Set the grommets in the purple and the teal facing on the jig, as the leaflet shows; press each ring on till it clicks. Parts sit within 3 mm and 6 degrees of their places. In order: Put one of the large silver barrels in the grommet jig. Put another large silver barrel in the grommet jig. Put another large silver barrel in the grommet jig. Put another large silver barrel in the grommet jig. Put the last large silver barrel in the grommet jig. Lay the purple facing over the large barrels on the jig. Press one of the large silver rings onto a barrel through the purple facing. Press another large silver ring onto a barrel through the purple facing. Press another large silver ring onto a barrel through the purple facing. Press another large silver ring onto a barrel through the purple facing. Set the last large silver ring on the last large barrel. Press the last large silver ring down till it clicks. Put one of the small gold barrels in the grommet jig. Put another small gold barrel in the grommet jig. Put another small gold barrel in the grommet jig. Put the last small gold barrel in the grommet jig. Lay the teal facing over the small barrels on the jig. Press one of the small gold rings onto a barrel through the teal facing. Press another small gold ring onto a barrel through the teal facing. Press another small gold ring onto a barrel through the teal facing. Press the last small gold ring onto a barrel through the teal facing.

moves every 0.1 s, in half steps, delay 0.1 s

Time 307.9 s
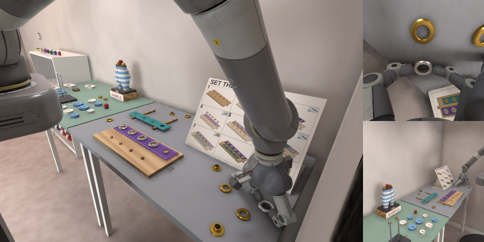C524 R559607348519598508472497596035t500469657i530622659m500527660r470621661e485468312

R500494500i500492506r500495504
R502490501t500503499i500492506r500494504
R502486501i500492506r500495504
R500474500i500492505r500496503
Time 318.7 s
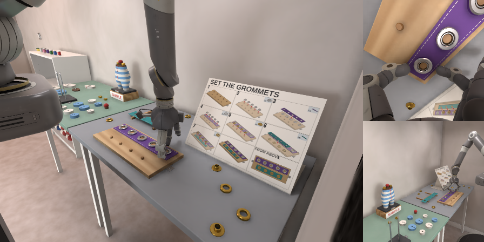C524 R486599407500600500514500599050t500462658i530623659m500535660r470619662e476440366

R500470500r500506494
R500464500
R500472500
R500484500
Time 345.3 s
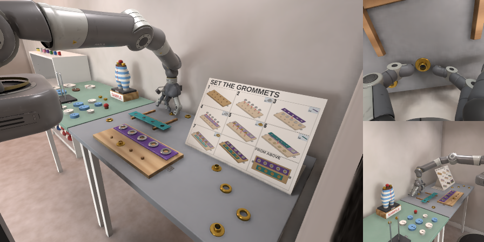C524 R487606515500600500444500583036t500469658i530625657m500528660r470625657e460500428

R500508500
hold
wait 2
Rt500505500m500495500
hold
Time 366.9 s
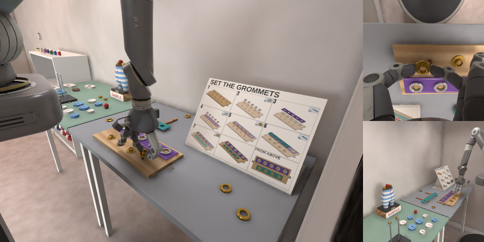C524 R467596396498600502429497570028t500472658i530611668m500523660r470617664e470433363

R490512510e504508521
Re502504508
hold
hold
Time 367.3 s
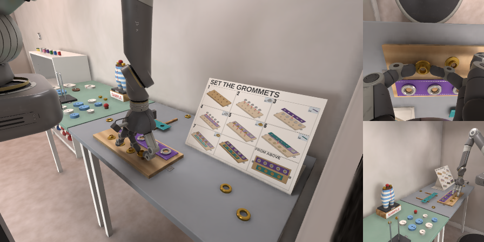C524 R465598398497600502428496569028t500472658i530611668m500523660r470617664e470434369

hold
R502508501
R500514500m500498499r500501499
R500518500i500506495
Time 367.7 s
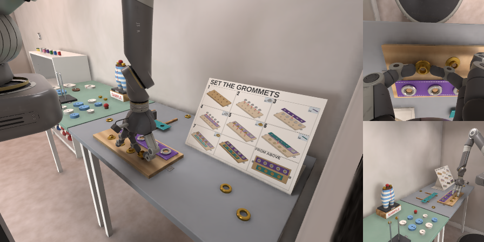C524 R465600398497600502428496570028t500472658i530611668m500523660r470617664e471435369

R500518500
R500516500i500507495r500500499
R500512500r500499501
R500506500r500498502
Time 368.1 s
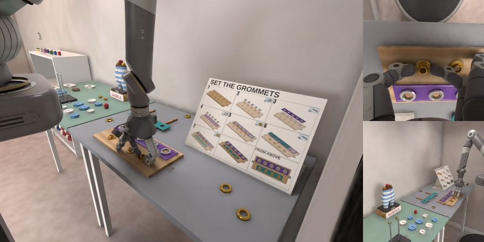C524 R465603398496600502428496569028t500472658i530613666m500523660r470616664e473438372

Ri500504497
Rr500502499
hold
Rt500501500m500498499r500502498
Rm500499500r500499500
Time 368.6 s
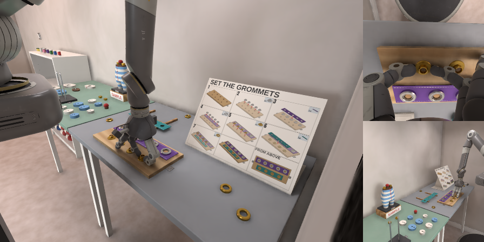C524 R465604398497600502428496570028t500473657i530619662m500524660r470617664e473439373

R500500500t500499500i500499501m500501500r500499501
R500498500t500497500m500502500r500502499
R500496500t500496500m500504500r500502499
R500490500t500497500i500501499m500504500r500502498
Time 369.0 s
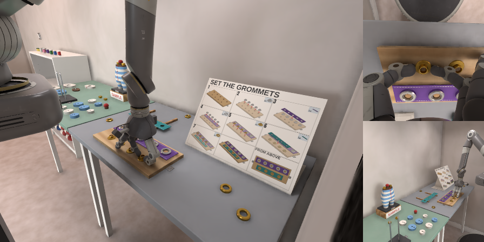C524 R465603398497600502428496569030t500471657i530618663m500525660r470615665e473438373

R500478500i500504497r500505496
R500460500i500505495
R500450500r500505496
R499458497i500504496r500505495
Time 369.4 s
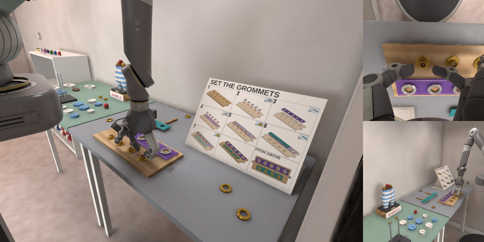C524 R465597398497600502428496569036t500469657i530620661m500528660r470619662e470434369

R500472500i500503497r500505495
R499486502i500502498r500505495
R500496500500500500500r500504497
hold
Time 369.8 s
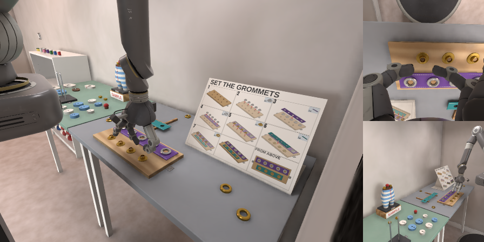C524 R465591398497600502428496569036t500469657i530624657m500528660r470623658e466429362

Ri500501500
Rt500500501
Rt500493508i500495504m500508507r500495504
Rt500475519i500484513m500527517r500486511
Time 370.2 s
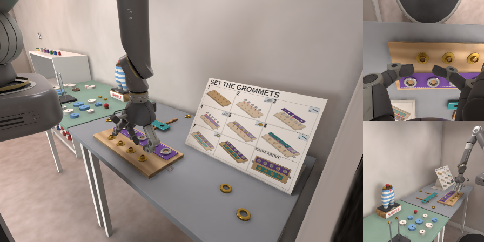C524 R465591398497600503428496569039t500468659i530624657m500530662r470624658e466429363

Rt500452520i500475517m500548519r500478516
Rt500450512i500474515m500552510r500473516
Ri500482508r500478511
Rt500479496m500516498r500486506
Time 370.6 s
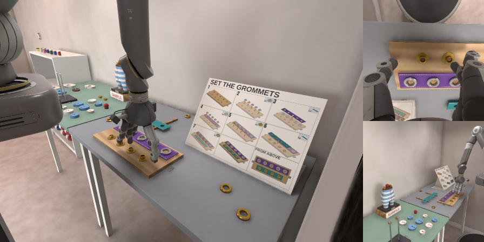C524 R465591398497600503428496569145t500417679i530592679m500585679r470596676e466429363

Rm500505499
hold
Rt500502499i500497500m500496500r500495501
R500500504500502500500t500511500i500488500m500488500r500487500
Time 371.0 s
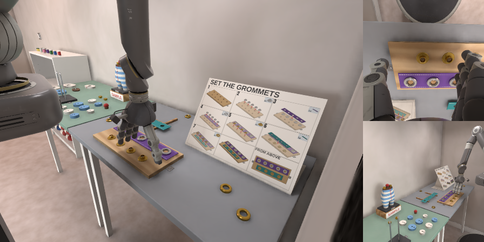C524 R465591398497600503428496569152t500409676i530590678m500590678r470591678e466429363

R499500509500504500500t500511500i500488500
R498500520500508500500t500510499i500490499m500490499r500490499
R496500528500514500500t500508499i500489499m500490499r500489499
R496500535500518500500t500506500i500489500m500489500r500488500
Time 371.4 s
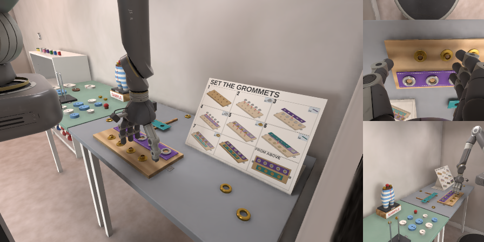C524 R465591401497600503432496573132t500421676i530576678m500576678r470576678e466430364

R497500542500520500500t500506500i500488500m500488500r500488500
R495500545500522500500t500507500i500487500m500488500r500487500
R495500545500522500500t500508500i500488500m500489500r500487500
R495498545500522500500t500508499i500488500m500488500r500487500
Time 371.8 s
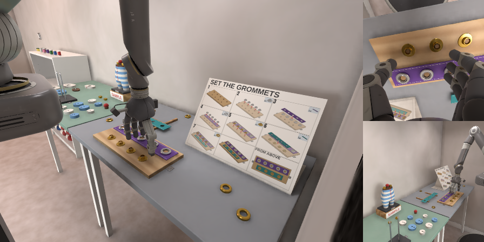C524 R464591410498600503444496583110t500429676i530561678m500562678r470560678e466431370

R495500545500522500500t500509499i500488500m500488500r500487500
R496500546500522500500t500510500i500488500m500488500r500488500
R496500546500522500500t500510500i500488500m500488500r500489500
R495500545500522500500t500511500i500495500m500495500r500495500
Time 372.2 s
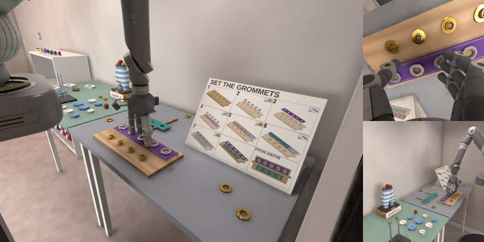C524 R463591422498600503462497592083t500440676i530545678m500546678r470544678e465433378

R496500544498522499500t500511500i500495500m500495500r500496500
R497498545501522498500t500511500m500496500
R495498545501522498500t500512500
R495500545500522500500t500503500i500497500r500497500
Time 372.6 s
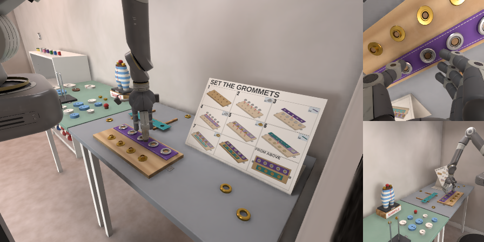C524 R462591432500600502478498598066t500452676i530541678m500541678r470541678e463434385

R496500546500522500500t500511498i500493499m500493499r500493499
R496500546500522500500t500501500i500499500m500499500r500499500
R495500545500522500500t500511498i500496499m500496499r500497499
R495500545500522500500t500500501i500503501m500503501r500504501e500514521
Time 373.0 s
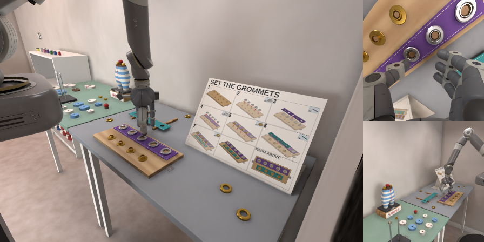C524 R461591442500600502495498600056t500458675i530537678m500537678r470537677e462437391

R495500545500522500500m500503500
R496500544500522500500t500497501
R496498546500522500500i500502500r500501500
R496498546500522500500
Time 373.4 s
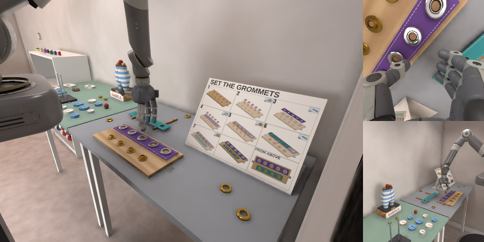C524 R460591451500600501511499599058t500458676i530539678m500540678r470540678e462439395

R495500545500522500500
R496500544500522500500
R495500545500522500500
R495500545500522500500
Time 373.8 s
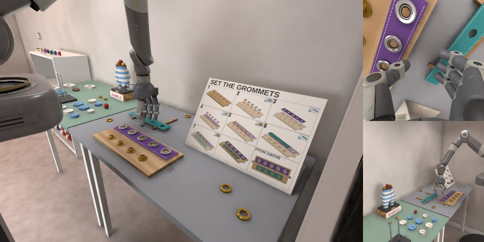C524 R459591461500600501528499596059t500458676i530540678m500540678r470540678e460442401

R496500546500522500500
R496498546500522500500
R496500544500522500500
R497502545500522500500
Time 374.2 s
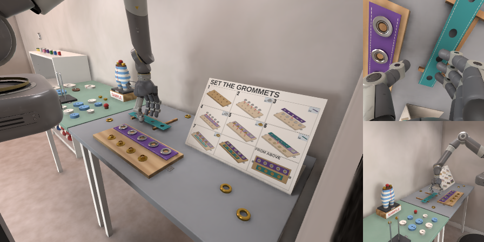C524 R458591471500600500544500590059t500458676i530540678m500540678r470540678e458446407

R496502546500522500500
R495504545500522500500
R494506543501522498500
R496512535501518498500
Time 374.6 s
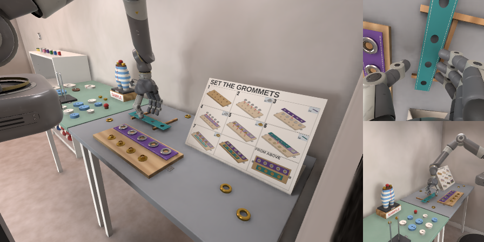C524 R457592482500600500559500581059t500458676i530540678m500540678r470540678e455450414

R499514525502514501500
R501512514502510501500
R501510505500506500500
R499504502
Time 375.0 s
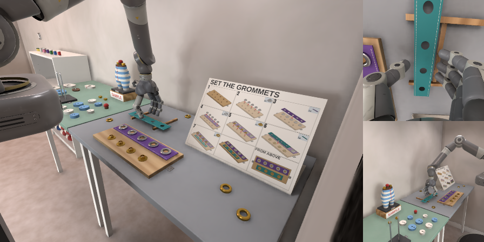C524 R457595486500600500567501574059t500458676i530540678m500540678r470540678e454455418

hold
hold
hold
R500508500
R500518500
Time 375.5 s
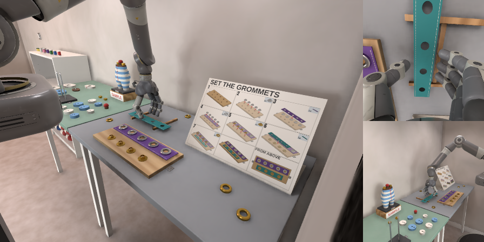C524 R457595486500600500567500574059t500458676i530540678m500540678r470540678e453455418

R500524500
R498524499
R496516495
R493508492
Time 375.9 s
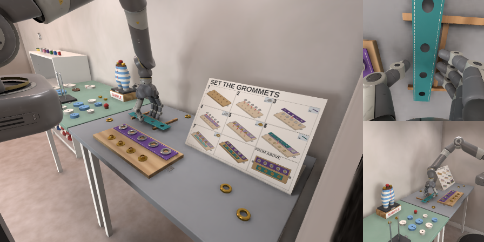C524 R456601486500600499567501574059t500458676i530540678m500540678r470540678e454458420

R491502488
R487500486e503494495
R492500491
R496502495
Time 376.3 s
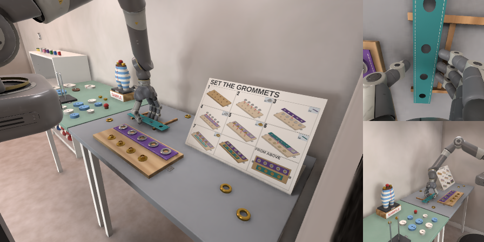C524 R454601484500600500567500574059t500458676i530540678m500540678r470540678e454457420

R500506500
R499508502
hold
hold
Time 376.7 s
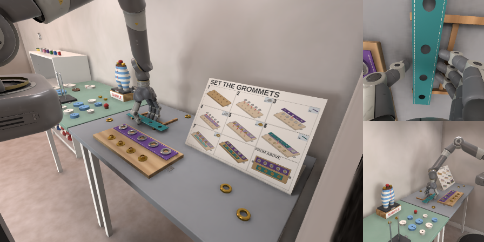C524 R454602484500600500567500574059t500458676i530540678m500540678r470540678e454458420

hold
Rt500505500i500495500m500495500r500495500
hold
Rt500505500i500495500m500495500r500495500
Rt500505500i500495500m500495500r500495500
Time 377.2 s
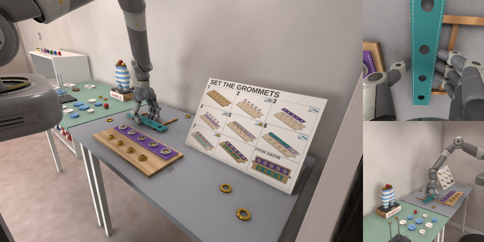C524 R454602484500600500567500574052t500461676i530537678m500537678r470536678e454458420

Rt500502500i500499500m500499500r500499500
Rt500506498i500498499m500498499r500498499
Rt500510498i500496499m500497499r500496499
Rt500511497i500495499m500496499r500495499
R500498500t500510498i500494499m500495499r500494499
R500492500
R501478498m500494499
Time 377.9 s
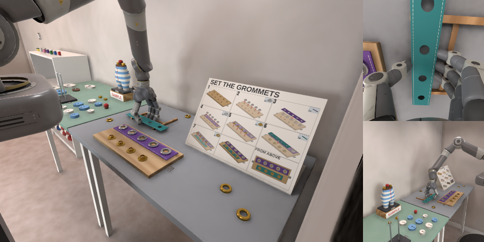C524 R454602484500600500567500574050t500463676i530536678m500536678r470536678e454458420

R501462498
R498460480
R493470445
R489482415
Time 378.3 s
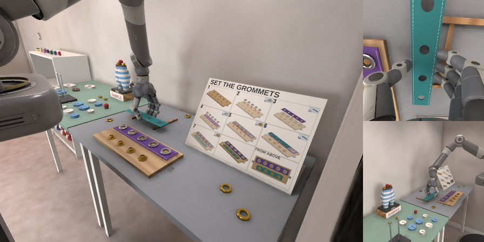C524 R453595480500600500567500574050t500463676i530536678m500536678r470535678e453449415

R489490399
R487498395
R487500395
R487500395
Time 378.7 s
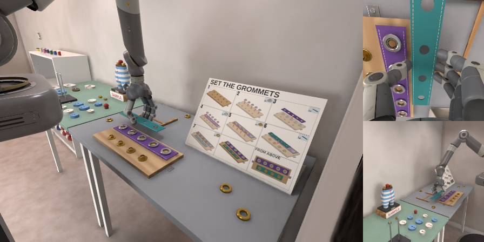C524 R450593458500600500567500574050t500463676i530536678m500536678r470535678e451438406

R487500395
R485500394
R484500396
R487502402
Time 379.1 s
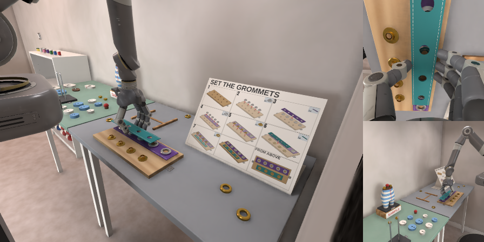C524 R448593438500600500567500574050t500463676i530536678m500536678r470535678e448432401

R489506415
R491510435
R495512460
R497510482
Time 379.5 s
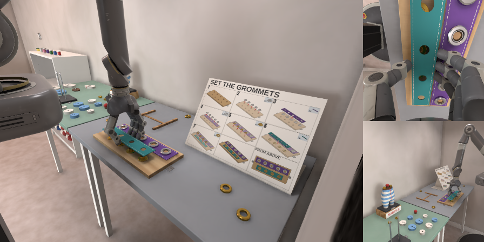C524 R445594419500600500567500574050t500463676i530536678m500536678r470535678e443428400

hold
hold
R500500500
hold
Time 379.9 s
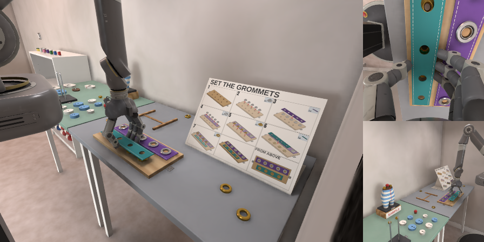C524 R445596417500600500567500574050t500463676i530536678m500535678r470535678e442429401

R500504500
R503508499
R503510499
R500512500
R498512499
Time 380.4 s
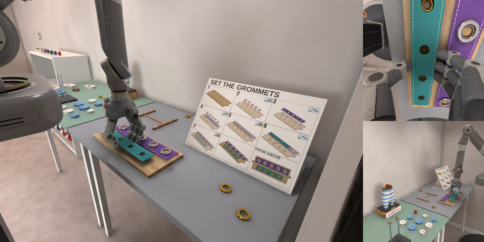C524 R445597417500600500567501574050t500463676i530536678m500536678r470535678e442430403

R500510500
R500506500
hold
hold
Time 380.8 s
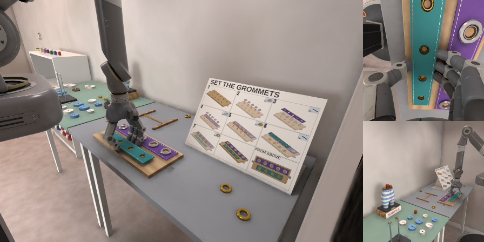C524 R445599417500600500567500574049t500463676i530535678m500535678r470535678e441431406

Rt500505499i500497500m500498500r500497500
Rt500501500i500500501m500500501r500499500
Rt500498500i500502500m500502500r500502500
Rt500497500i500503500m500503500r500503500
Rt500497500i500504500m500504500r500504500
hold
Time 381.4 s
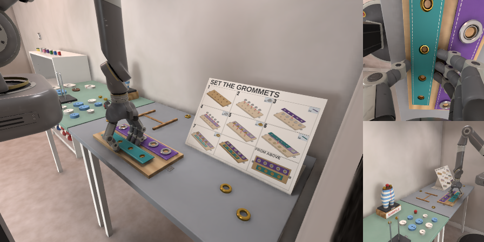C524 R445599417500600500567500574053t500459676i530536678m500536678r470536678e440431406

Ri500504500m500504500r500504500
Ri500504500m500504500
R502500501i500504500r500503500
R502494501i500504501m500503501r500503501
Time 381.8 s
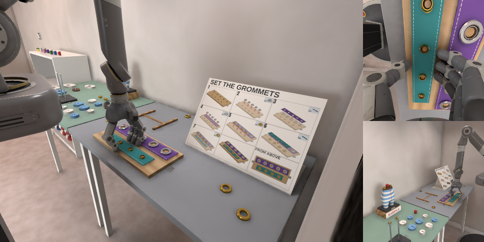C524 R445599417500600500567500574057t500458676i530539677m500539677r470538677e440431406

R500482500i500501501m500501501
R498468499i500499500m500499500r500500501
R499466497r500499500
R501476498m500499500e513482461
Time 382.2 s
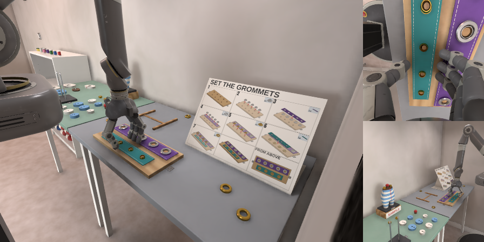C524 R445594417500600500567500574059t500458676i530541678m500540678r470541678e442427398

R502486501e512492475
Re506496490
hold
hold
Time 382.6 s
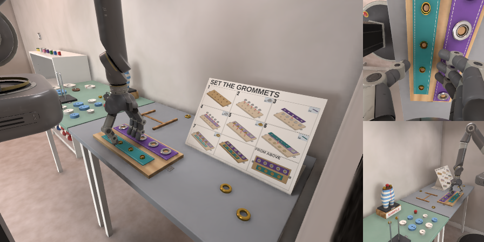C524 R445591417500600500567500574059t500458676i530540678m500540678r470540678e443425395

hold
Rt500497501i500504501m500502501r500504501
Rt500485504i500522503m500515503r500520502
Rt500467504i500550499m500532503r500548499
Rt500455500i500565488m500543500r500566488
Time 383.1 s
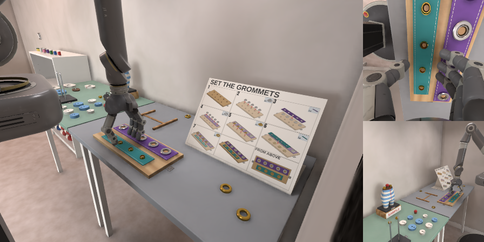C524 R445591417500600500567500574066t500455677i530546679m500544680r470545679e443426395

Rt500465498i500555481m500536497r500560479
Ri500533484m500521496r500531486
Rt500488496i500516489r500516489
Ri500510492r500510493
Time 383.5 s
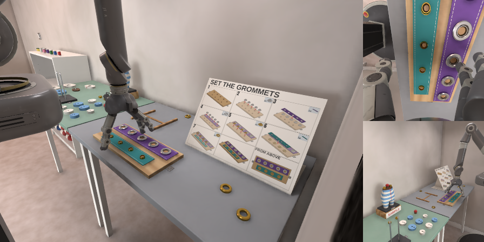C524 R445591417500600500567500574152t500413678i530614665m500588679r470614665e443426395

Rt500496498i500506495r500508493
R501500498t500507499m500492500
R502500497500498500500t500512500m500488500
R508500493m500489499
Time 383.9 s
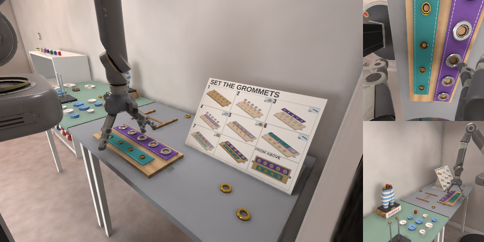C524 R445591417500600500567500574152t500409677i530621660m500588679r470623658e443426395

R516500488500496500500t500509499m500490499
R522500483500494500500t500507499m500489499
R526500478500492500500t500507499m500488500
R534500473500490500500t500507499m500487500
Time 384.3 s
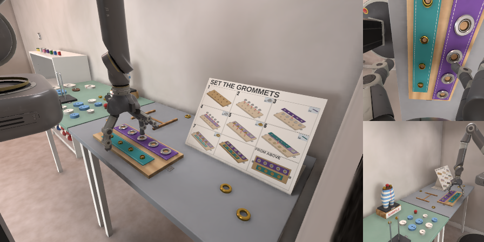C524 R449591414500600500565500576127t500422676i530623658m500573678r470624657e446426393

R541500468500488500500t500507500m500487501
R545500466500488500500t500508500m500487500
R546500464500488500500t500508500m500488500
R546500464500486500500t500509500m500488498e536504449
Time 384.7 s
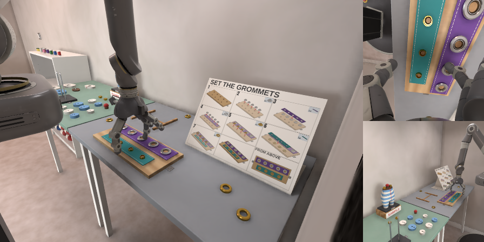C524 R457591407499600500558500582104t500430676i530623658m500557678r470624657e452426386

R549500464500486500500t500509500m500488492e535504448
R549500464500488500500t500510500m500488487e530504448
R547500463500488500500t500510500m500488485e528504447
R546500464501486498500t500510500m500490489e526506448
